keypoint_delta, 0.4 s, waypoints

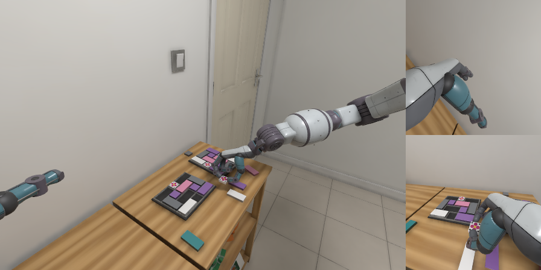R 93 543 652, -32 84 -44, -81 0 58, 13, tips 24 33 134, 26 80 136, 9 54 80. L -299 211 239, -5 9 99, 100 -8 6, 119, tips 21 13 152, 30 -130 154, 6 -130 154. Camera 596, 1 46 89, 100 -2 0

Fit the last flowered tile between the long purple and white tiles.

R421500449487500509509500495t500506498i501494497m500501499 L500502499500500501500500501t500500500
